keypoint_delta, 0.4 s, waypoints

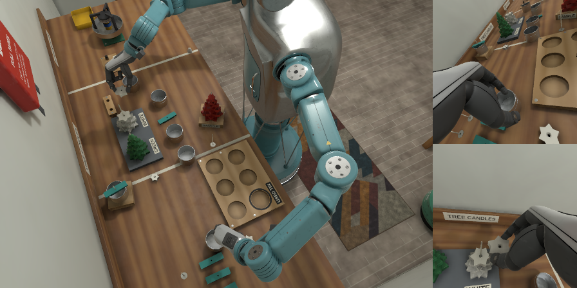R -336 833 689, -1 89 -46, -100 1 4, 18, tips 15 23 124, 15 67 125, 7 44 63. L 39 927 203, 9 97 20, 90 1 -44, 25, tips 15 -19 124, 15 -75 125, 6 -43 74. Base. Camera 1017, 0 87 49, 100 0 0

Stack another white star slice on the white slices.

R494496496480501500509500501t501510498i501490498m500500500 L533514467501499490516500497t500500500i500500500m500500500 B500500500
